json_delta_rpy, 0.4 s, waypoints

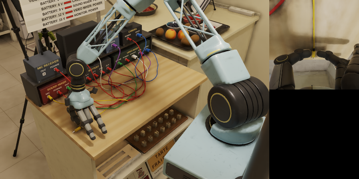R 644 135 20, -8 17 -98, -99 12 10, 15, tips 0 -20 158, 30 125 157, 0 18 160, -30 123 158. Camera -56 687 832, 48 -65 -59, -81 -59 0

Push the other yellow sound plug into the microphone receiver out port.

{"arm": {"position": {"x": -0.2, "y": 0.0, "z": -17.9}, "rotation": {"roll": -0.1, "pitch": -0.2, "yaw": -0.1}, "thumb": {"thumb_x": 0.0, "thumb_y": 0.0, "thumb_z": -0.2}, "index": {"index_x": 0.0, "index_y": 0.1, "index_z": -0.1}, "middle": {"middle_x": 0.0, "middle_y": 0.5, "middle_z": 0.5}, "ring": {"ring_x": 0.0, "ring_y": 1.7, "ring_z": -1.0}}}
